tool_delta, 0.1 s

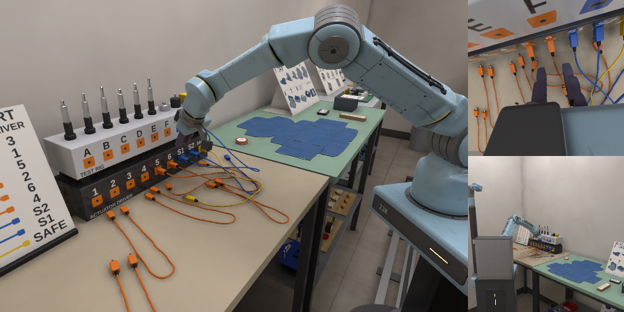R -155 326 820, -43 85 30, 58 0 82, 24. Base. Camera 1325, 0 41 91, 100 -1 0

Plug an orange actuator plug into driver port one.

R479457513500501501500 B500500500
